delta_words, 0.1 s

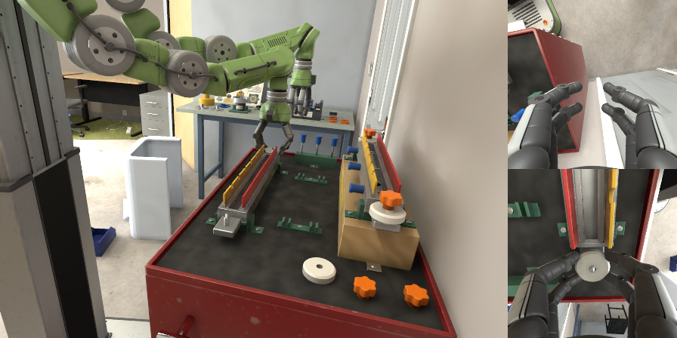R 73 303 932, 0 100 1, -97 -1 25, 35, tips 19 -26 146, 18 25 146, -18 26 146, -18 -25 146. L 174 227 1149, 0 100 -1, 43 1 90, 30, tips 19 23 146, 18 -23 146, -18 -23 146, -18 23 147. Base. Camera 1315, 2 37 93, 100 -5 0

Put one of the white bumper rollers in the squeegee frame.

R down 1t500499500i500501500m500501500r500499500 L right 0 close 1t500500500i500500500m500500500r500500500 B500500500
